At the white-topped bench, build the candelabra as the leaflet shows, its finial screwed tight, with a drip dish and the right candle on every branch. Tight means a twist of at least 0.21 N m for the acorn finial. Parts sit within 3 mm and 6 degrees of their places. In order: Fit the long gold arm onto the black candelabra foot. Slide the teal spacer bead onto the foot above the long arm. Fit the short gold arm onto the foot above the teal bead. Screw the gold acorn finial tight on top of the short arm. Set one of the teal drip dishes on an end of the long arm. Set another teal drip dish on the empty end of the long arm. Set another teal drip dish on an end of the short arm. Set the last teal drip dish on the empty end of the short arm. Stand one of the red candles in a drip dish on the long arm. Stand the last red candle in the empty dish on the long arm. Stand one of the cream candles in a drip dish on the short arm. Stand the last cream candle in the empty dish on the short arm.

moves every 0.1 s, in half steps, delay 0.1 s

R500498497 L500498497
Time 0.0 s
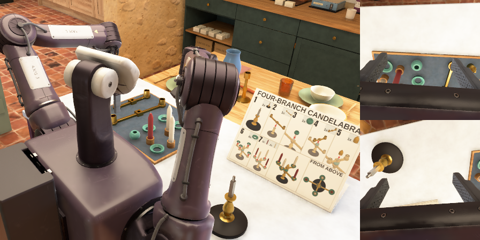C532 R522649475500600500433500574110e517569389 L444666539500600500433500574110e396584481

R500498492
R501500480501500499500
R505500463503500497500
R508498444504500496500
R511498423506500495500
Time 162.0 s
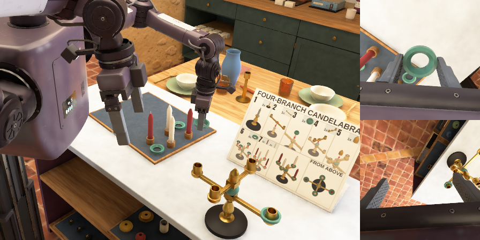C532 R483596398519598497513500599110e431523332 L530671517500600500480500402056e472583556

L490496393e555496469
Re504500502 L487496393e561482460
L487498393e563474453
L486502399e562480449
L488506406e559488443
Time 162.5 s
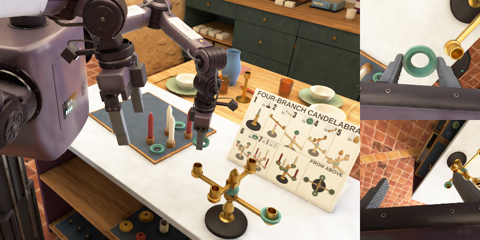C532 R483596398519598497513500599110e431523332 L528671488500600500480500402056e488579545

L488512424e548488451
L490514450e533494462
L494510470
L495508486
L497504494
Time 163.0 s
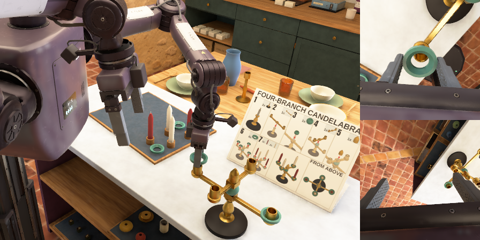C532 R483596398519598497513500599110e431523332 L526675475500600500480500402056e496578536

hold
hold
hold
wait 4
L497502500
L497506500
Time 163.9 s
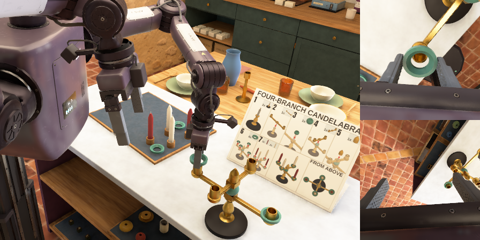C532 R483596398519598497513500599110e431523332 L526675475500600500480500402056e496579536

L497508500
L497510500
L497510500
L499508501
L499508501
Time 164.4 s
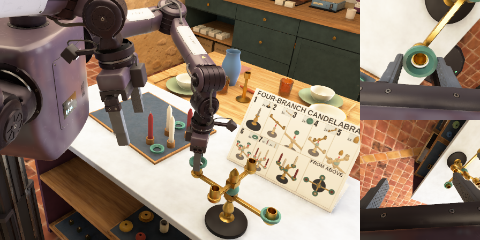C532 R483596398519598497513500599110e431523332 L526678475500600500480500402056e496580536

L497510500
L499510499
L499510499
L497508500
L497508500
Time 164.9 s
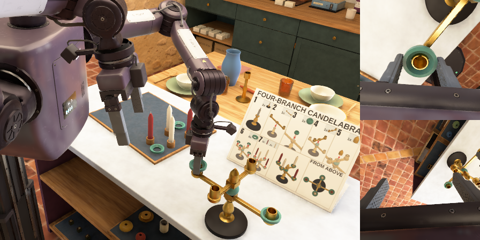C532 R483596398519598497513500599110e431523332 L526682475500600500480500402056e497581535

L497508500
L497510500
L497510500
L499508499
L499506499
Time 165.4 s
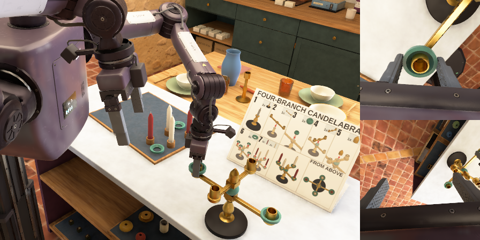C532 R483596398519598497513500599110e431523332 L526685475500600500480500402056e497583534

L497506500
hold
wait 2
L499498499500500500514
hold
hold
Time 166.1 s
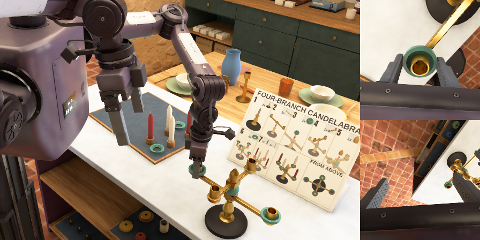C532 R483596398519598497513500599110e431523332 L526686475500600500480500402056e497583534

hold
hold
hold
L497494500
L499484501
L494476503
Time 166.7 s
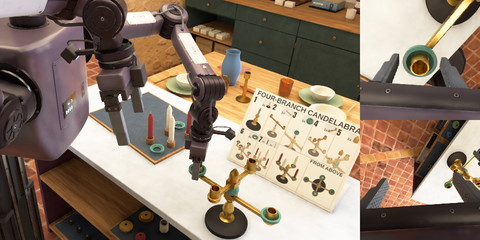C532 R483596398519598497513500599110e431523332 L526685475500600500480500402070e497583535

L485472508
L479470527500498500500
L475468555500496500500
L473472581500494500500
L477482599500494500500
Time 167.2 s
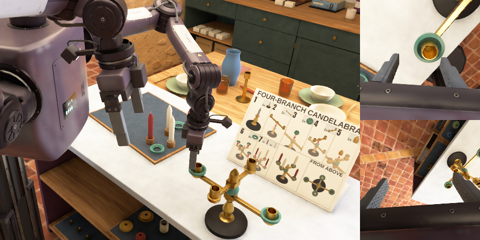C532 R483596398519598497513500599110e431523332 L522678481500600500482500402070e491580542

L482490605500492500500
L486496607500490500500
L488498606501490501506
L488498606501492501500
L486496604500492500500
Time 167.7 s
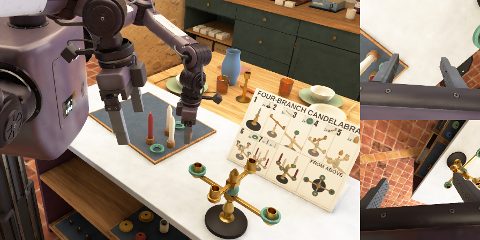C532 R483596398519598497513500599110e431523332 L518675511500600500490500401070e468581558

L485496605501490499500
L485498605501490499500
L484498604500492500500
L484498604501492501500
L485498605503490500500e466508501
